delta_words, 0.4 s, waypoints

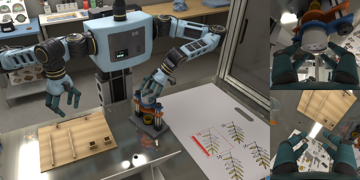R -268 490 606, 0 100 0, 60 0 80, 41, tips 19 -28 131, 19 29 131, -19 29 131, -19 -28 131. L 28 594 827, -64 76 -13, 19 -1 -98, 64, tips 18 39 131, 19 -41 131, -19 -25 130, -19 24 129. Base. Camera 794, -2 57 82, 100 4 0

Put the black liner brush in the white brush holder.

R right 0 close 1i500500500m500500500r500499500 L right 0 tipaway 0 open 23t500511500i500491500m500475502r500526501 B500500500
